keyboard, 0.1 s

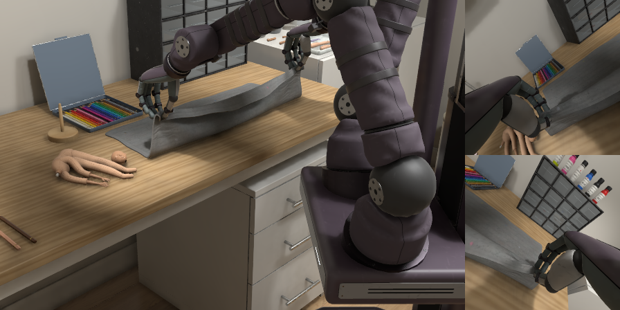R 197 604 1840, -9 99 9, -71 -13 69, 1, tips 16 36 139, 21 53 141, 4 52 141, -12 47 136, -27 50 121. L -162 605 1465, -9 99 9, 71 13 -69, 1, tips 17 -37 138, 21 -54 140, 4 -52 140, -12 -48 136, -27 -51 121. Camera 1469, 1 44 90, 100 -2 0

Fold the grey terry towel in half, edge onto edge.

R> x1 middle 1 -2 -1 L> x1
